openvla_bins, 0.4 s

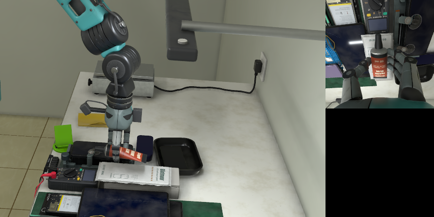R -112 102 1326, -8 90 43, 2 -43 90, 30, tips 0 -24 121, 19 21 123, 0 21 123, -19 22 123. Camera 787, 8 -90 -44

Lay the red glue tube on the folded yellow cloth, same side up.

125 120 139 128 126 127 37 128 128 128 128 128 128 128 128 128 128 128 128
